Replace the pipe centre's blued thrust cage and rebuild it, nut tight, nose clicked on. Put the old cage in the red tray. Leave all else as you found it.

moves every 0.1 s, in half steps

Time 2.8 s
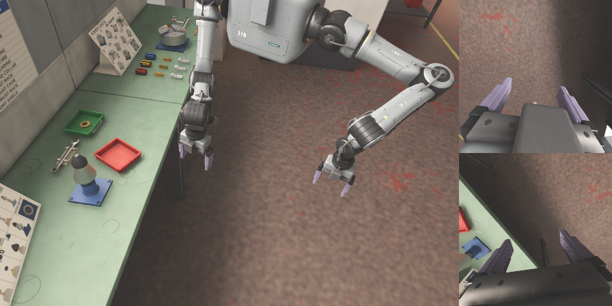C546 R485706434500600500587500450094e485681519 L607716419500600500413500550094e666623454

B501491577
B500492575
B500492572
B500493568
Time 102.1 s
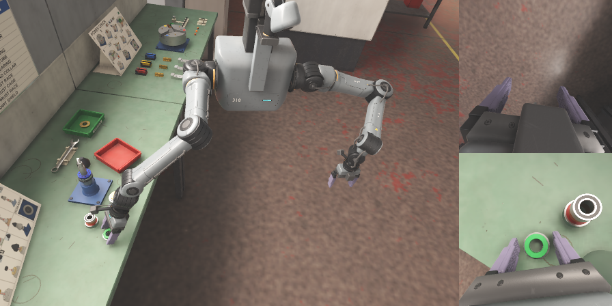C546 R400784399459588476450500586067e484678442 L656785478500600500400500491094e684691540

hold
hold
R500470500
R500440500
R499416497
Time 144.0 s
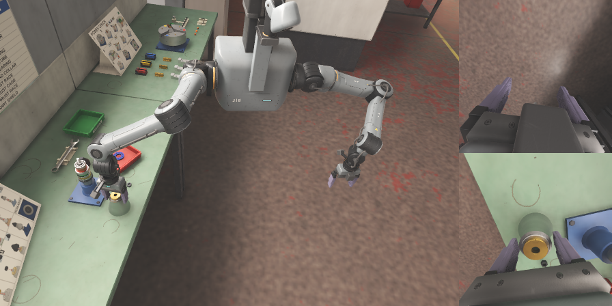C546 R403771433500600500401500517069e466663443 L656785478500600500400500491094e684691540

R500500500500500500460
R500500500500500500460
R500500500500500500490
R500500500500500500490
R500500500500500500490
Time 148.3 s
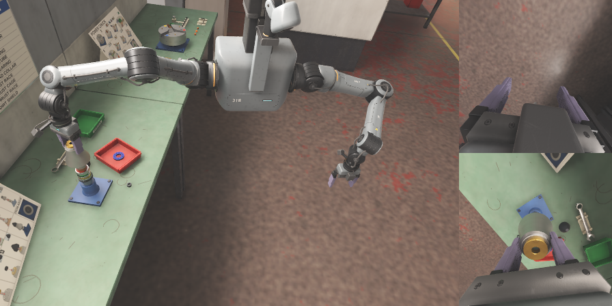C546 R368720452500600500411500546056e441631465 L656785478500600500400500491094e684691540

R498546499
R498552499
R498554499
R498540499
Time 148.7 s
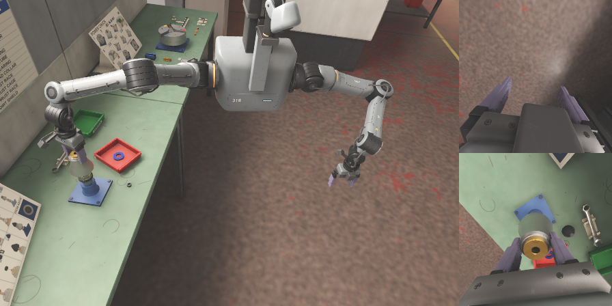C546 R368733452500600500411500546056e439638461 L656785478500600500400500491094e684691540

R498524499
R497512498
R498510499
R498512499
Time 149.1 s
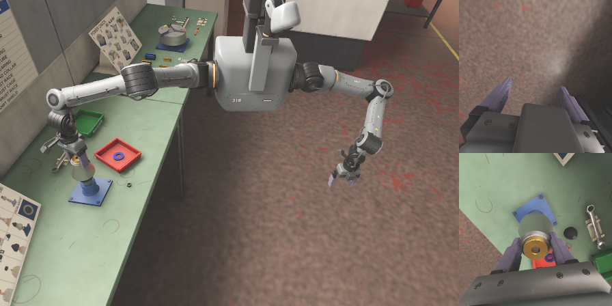C546 R368739452500600500411500546056e438642460 L656785478500600500400500491094e684691540

R497514501
R497514501
R498512499e493506500
R498502499e496500502
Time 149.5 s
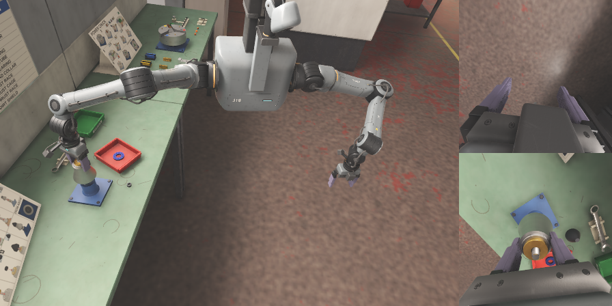C546 R368743452500600500411500546056e437644459 L656785478500600500400500491094e684691540

Re498496503
R498492499
hold
R498500499500500500517
hold
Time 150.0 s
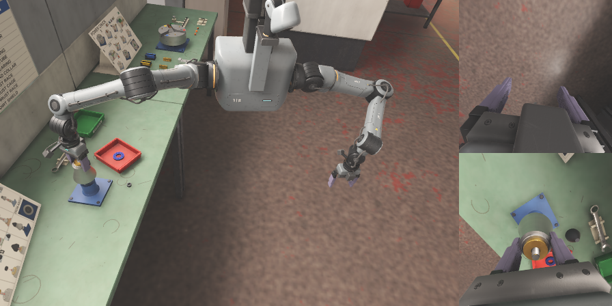C546 R368743452500600500411500546056e437644459 L656785478500600500400500491094e684691540

hold
hold
hold
hold
hold
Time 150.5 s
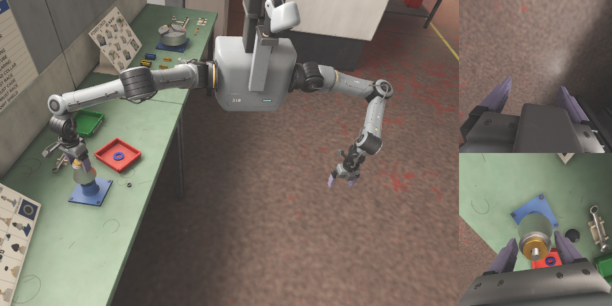C546 R368743452500600500411500546073e437644459 L656785478500600500400500491094e684692540

hold
hold
R500500500
hold
R502502501
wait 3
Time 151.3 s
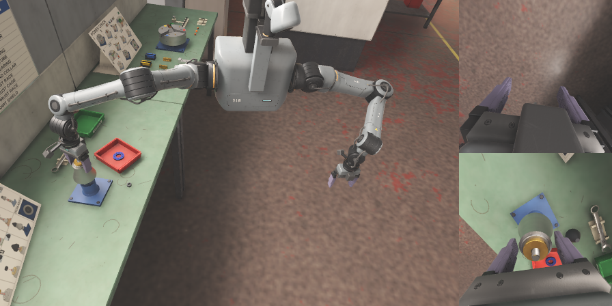C546 R368744452500600500411500546073e437645459 L656785478500600500400500491094e684691540

R500470500
R500442500
R504424501
R514422505500498500461
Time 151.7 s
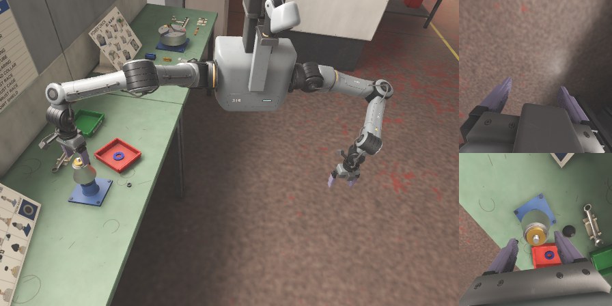C546 R369731453500600500411500546073e440639460 L656785478500600500400500491094e684691540

R539446510500478500500
R565476518501458498500e564484478
R585500522501448498500e578498468
R588512524500444500500e581510466
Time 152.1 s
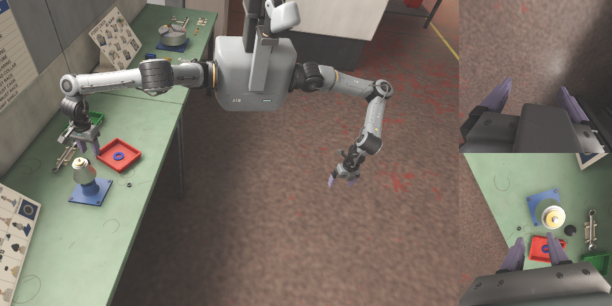C546 R384726456500600500401500515038e453634457 L656785478500600500400500491094e684692540

R583524523500442500500e573520468
R574534519501442498500
R560550515501444498500
R549564514501444498500
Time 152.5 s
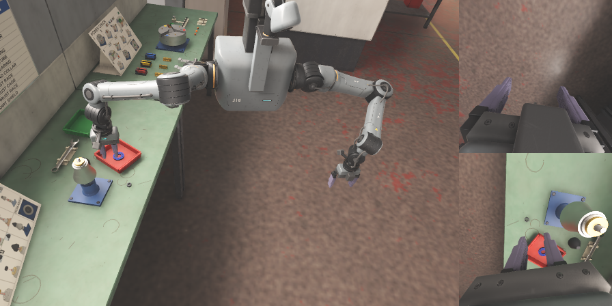C546 R399736460500600500404500472034e467641450 L656785478500600500400500491094e684692540

R534578511500444500500
R523588506500444500500
R518594505500442500500
R517596504500442500500
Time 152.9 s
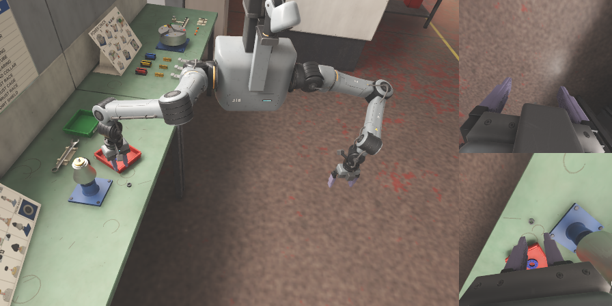C546 R404756462500600500425500433034e469655444 L656785478500600500400500491094e684692540

R514596505500444500500e495568487
R512594503500446500500e494566491
R512578503500454500500
R509560504500464500500
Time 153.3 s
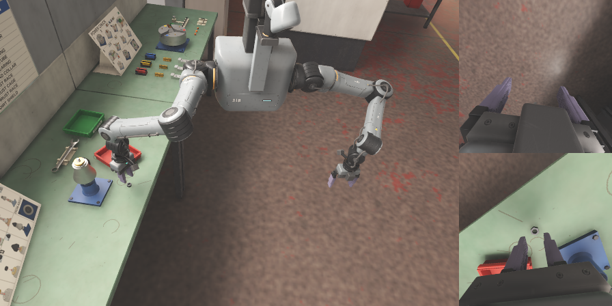C546 R407774463500600500455500411034e468670442 L656785478500600500400500491094e684692540

R504532501500480500500
hold
hold
hold
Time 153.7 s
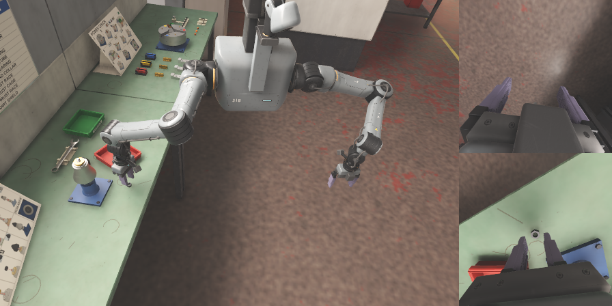C546 R407777463500600500461500408034e469673442 L656785478500600500400500491094e684691540

R502520501
R502540501
R502540501
R500528500
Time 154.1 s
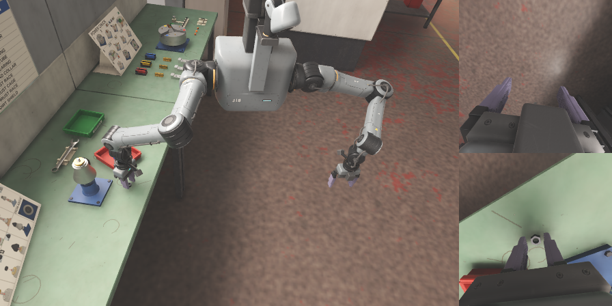C546 R408784463500600500460501408034e468678442 L656785478500600500400500491094e684691540

R500516500
hold
hold
R500500500499500502466
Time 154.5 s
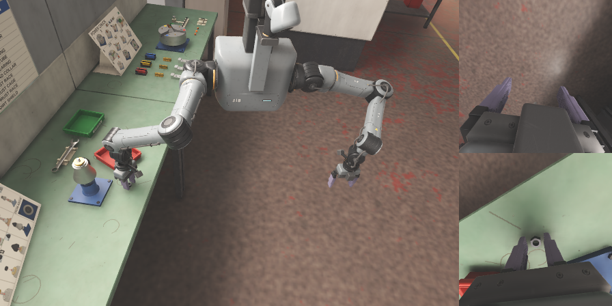C546 R408785463500600500460500408034e467679442 L656785478500600500400500491094e684691540

hold
R500500500500500500500
hold
hold
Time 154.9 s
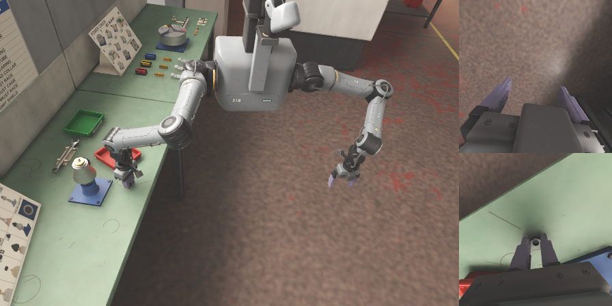C546 R407785463500600500460500408019e468679442 L656785478500600500400500491094e684691540

hold
hold
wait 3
R500484500
R500468500
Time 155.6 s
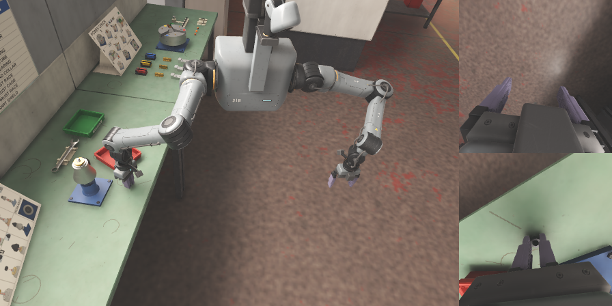C546 R408784463500600500460500408018e468678442 L656785478500600500400500491094e684691540

R500448500
R501434498
R497422498e505444503
R492414497501498498500e504434505
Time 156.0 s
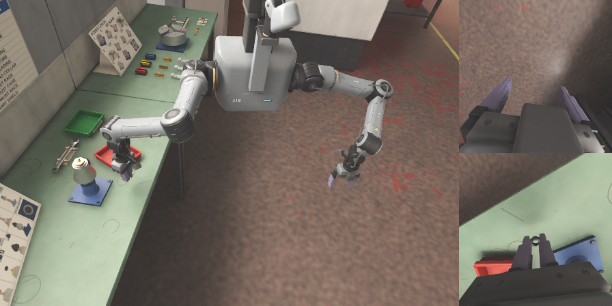C546 R407770463500600500460500408018e470669442 L656785478500600500400500491094e684691540

R486406495500496500500e495414514
R483402496500494500500e498412518
R483400496501494498500e502426518
R483404496501494498500e498416528
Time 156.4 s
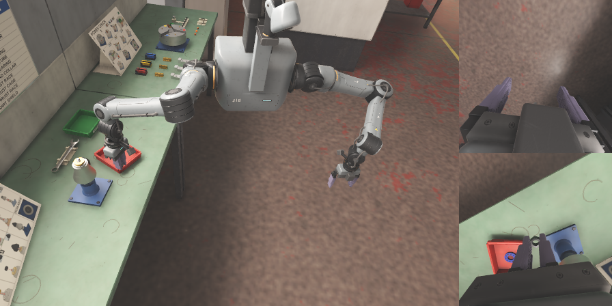C546 R404749462500600500464500407018e470651445 L656785478500600500400500491094e684692540

R476412493500494500500e491422530
R465422491500494500500e483446525
R453438487500494500500e469466520
R438452484500494500500e452464528
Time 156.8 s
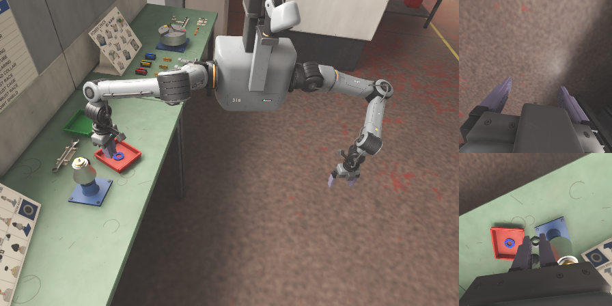C546 R397731460500600500468500405018e466638451 L656785478500600500400500491094e684691540

R425468482500494500500e434466532
R414482477500494500500e424484530
R409492474500494500500e416502527
R410498475
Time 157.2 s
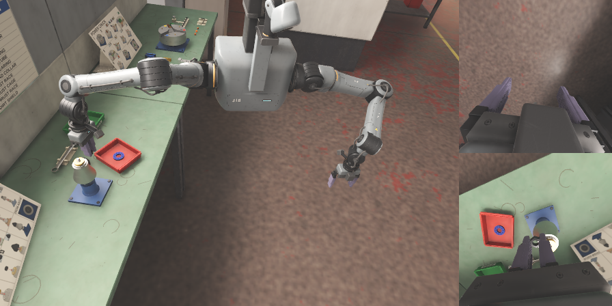C546 R378726455501600500473501404018e450634458 L656785478500600500400500491094e684691540

R432512483499496502500
R461524490
R486518495
R497506498
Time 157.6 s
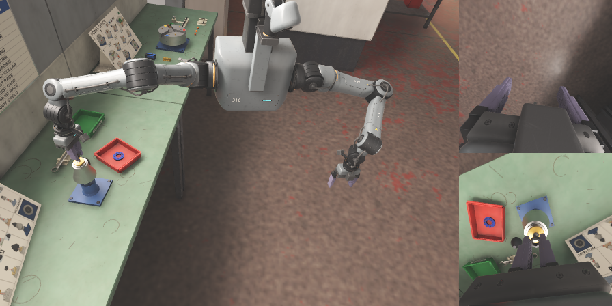C546 R368729453500600500474500403018e440638461 L656785478500600500400500491094e684691540

hold
hold
R502506501
R502512501
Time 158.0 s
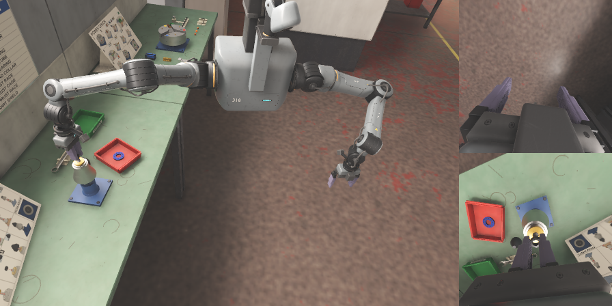C546 R368730453500600500474500403018e440638460 L656785478500600500400500491094e684691540

R500514500
R500512500
R500512500
R500514500
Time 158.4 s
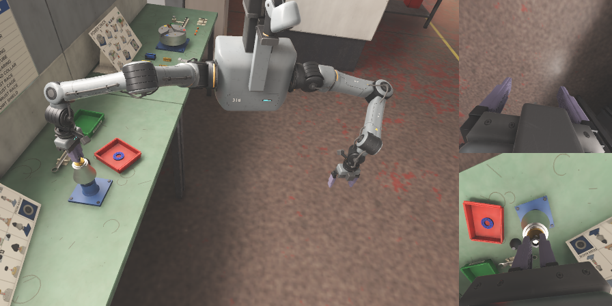C546 R368732452500600500474500403018e439640460 L656785478500600500400500491094e684692540

hold
hold
R500504500500546500500
R500502500500594500500e496472519
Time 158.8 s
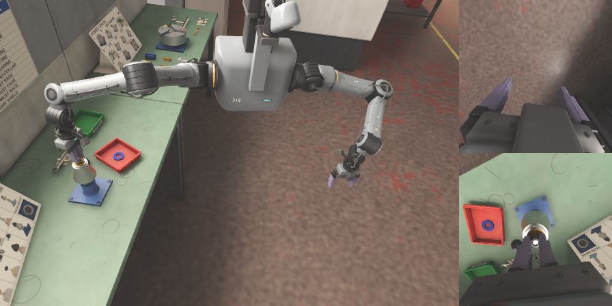C546 R368733452500600500461500408018e439639460 L656785478500600500400500491094e684692540

R500502500500610500500
R502502501500610500500
R502502501500610500500e494468527
R502502501500610500500
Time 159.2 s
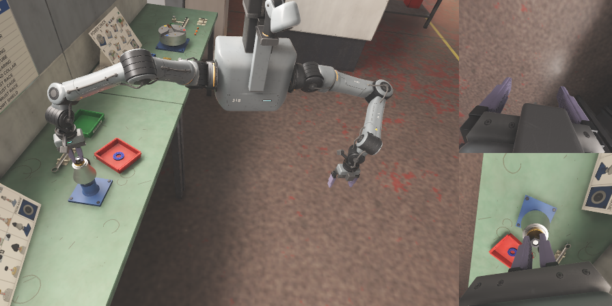C546 R368733452500600500406500467018e438632466 L656785477500600500400500491094e684691540

R502502501500610500500
R502502501500610500500
R503502502500610500500e486472534
R503502502500608500500
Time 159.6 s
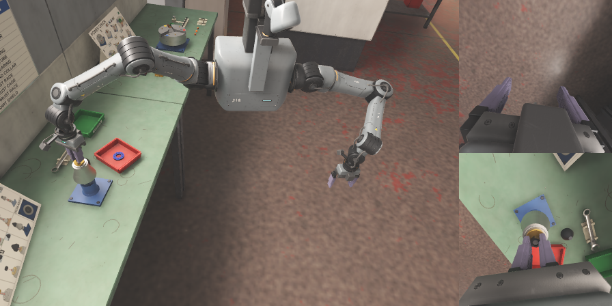C546 R368733452500600500412500548018e435626472 L656785477500600500400500491094e684691540

R503502502500608500500
R503502502500610500500
R504502501500610500500
R504502501500610500500
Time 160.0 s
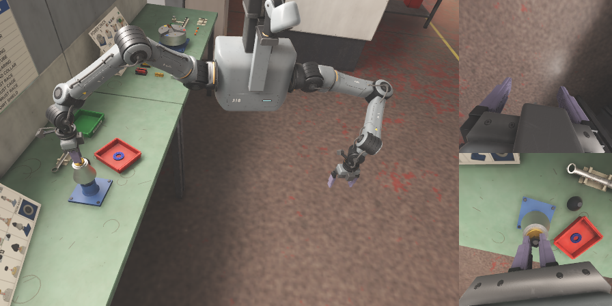C546 R368733452499600500477500597018e432622479 L656785477500600500400500491094e684691540

R504502501498610499500e477486540
R504502501498608499500
R504502501498608499500
R506502499498610499500e484498523
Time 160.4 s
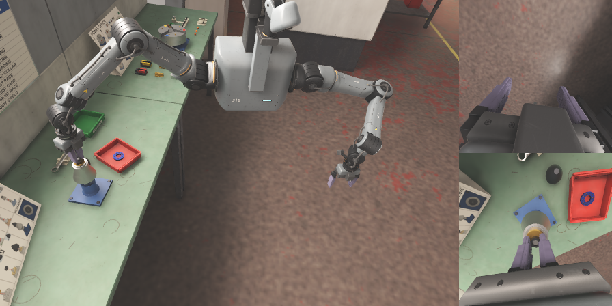C546 R368733453499600500557500582018e428620487 L656785478500600500400500491094e684691540

R504502498498610499500e493500510
R504502498498610499500e496500502
R504502498498610499500e498500499
R504502498498600499500
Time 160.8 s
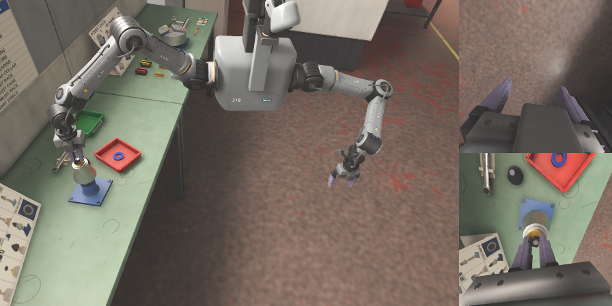C546 R368733453499600500599501512018e427620488 L656785478500600500400500491094e684691540

R504500498498562499500
R502498497498522499500
hold
hold
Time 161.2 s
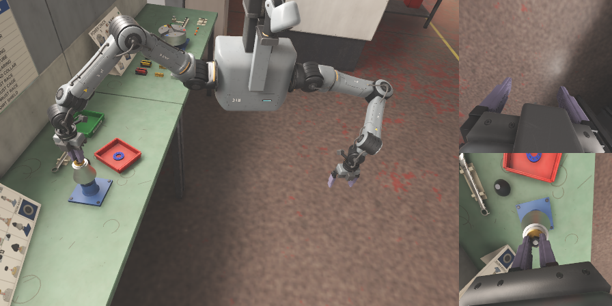C546 R368733453500600500599500484018e426619490 L656785478500600500400500491094e684691540

hold
R501498498
R501500498500498500510
R501500498500498500509
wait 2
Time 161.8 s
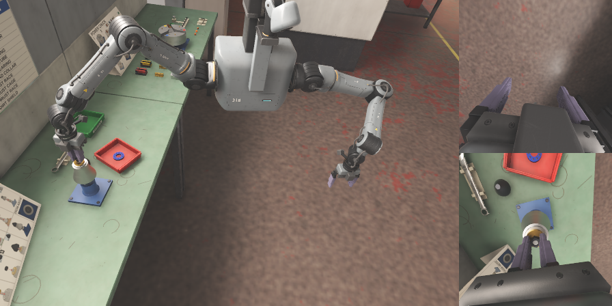C546 R368733453500600500599500484027e426619489 L656785478500600500400500491094e684691540

hold
R500500500
R500500500500492500500
R500500500500452500500
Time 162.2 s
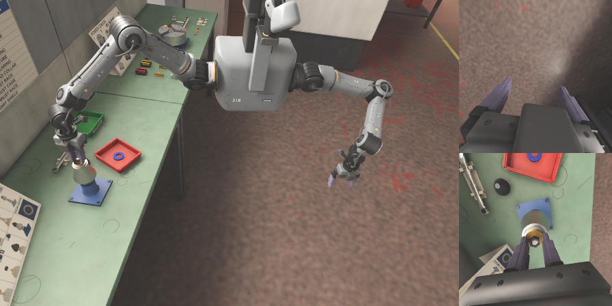C546 R369734453500600500599500487028e427619489 L656785478500600500400500491094e684691540

R499500502500408500500
R499500502500388500500
R500500500500386500500
R500500500500386500500
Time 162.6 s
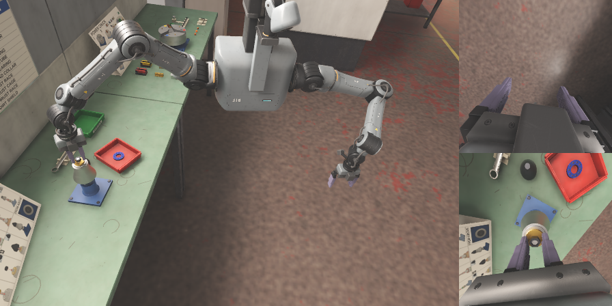C546 R368734453499600500580500560027e431621482 L656785478500600500400500491094e684692540

R500500500501386498500
R500500500501386498500
R500500500498386499500
R498500499498388499500
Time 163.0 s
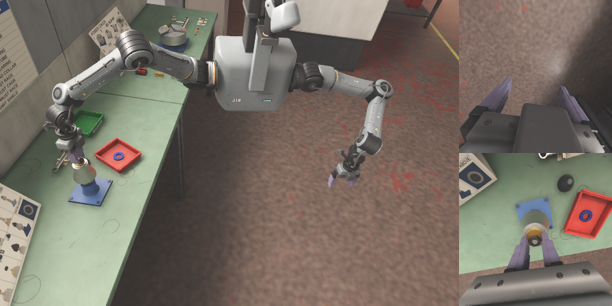C546 R368734453500600500505500600027e435625474 L656785478500600500400500491094e684692540

R500500500500388500500
R500500500500386500500
R500500500500386500500
R500500500500386500500
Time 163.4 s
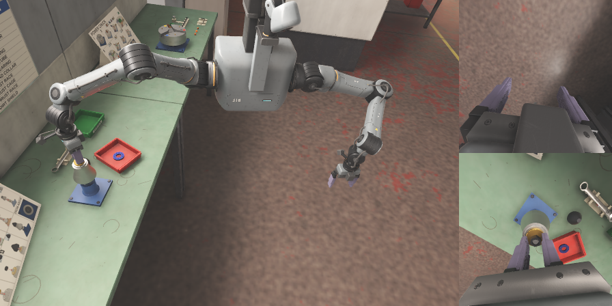C546 R368733453500600500435500576027e438631466 L656785478500600500400500491094e684692540

R500500500498386499500
R500500500498386499500e504528481
R499500502500386500500
R500500500500386500500
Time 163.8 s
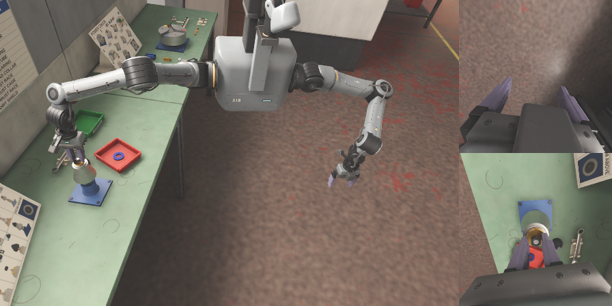C546 R368733453500600500401500488027e439638461 L656785478500600500400500491094e684692540

R500502500500386500500
R500500500500386500500e501520488
R500500500501386498500e499506497
R500500500500388500500e499498502
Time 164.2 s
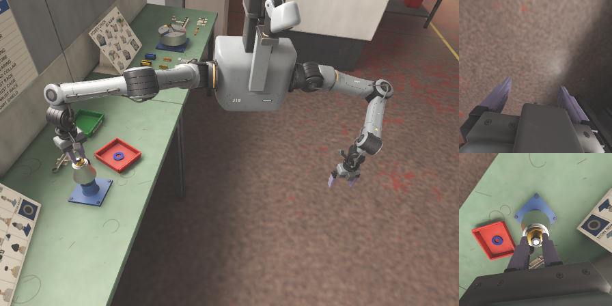C546 R368733453500600500446500416027e440643458 L656785478500600500400500491094e684691540

R500502500500388500500e498496503
R500500500500386500500e500500500
R500500500500394500473e499498502
R500500500500434500500
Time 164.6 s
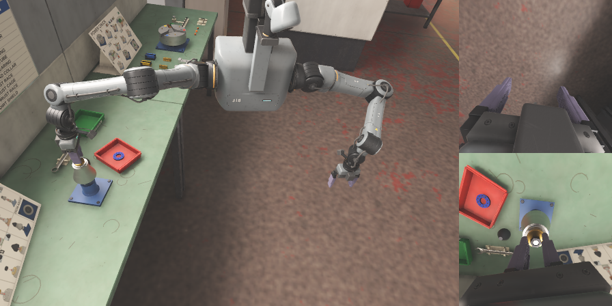C546 R368734453500600500526500404027e440643458 L656785478500600500400500491094e684691540

R500500500500476500500
hold
hold
hold
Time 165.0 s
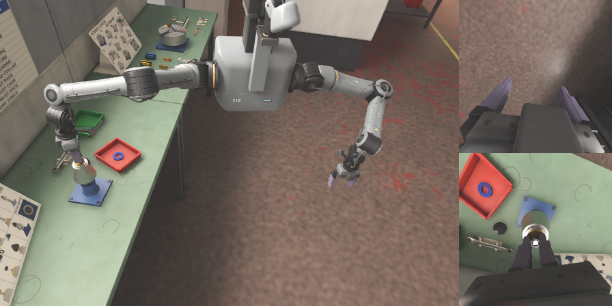C546 R368734453500600500536500407018e440643458 L656785478500600500400500491094e684691540

hold
hold
R500500500500550500500
R500500500500598500500e494468520
R499500502500612500500
